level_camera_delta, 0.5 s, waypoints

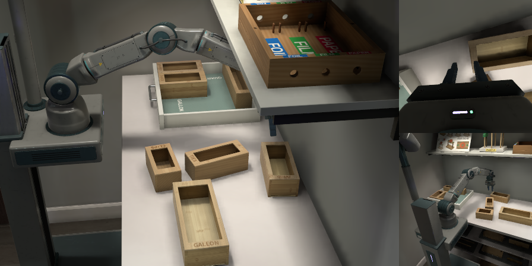R 253 966 1546, 14 99 0, -6 0 -100, 39. Base. Camera 1081, 0 54 84, 100 0 0

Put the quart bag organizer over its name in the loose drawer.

R507513472500490496500 B500500500
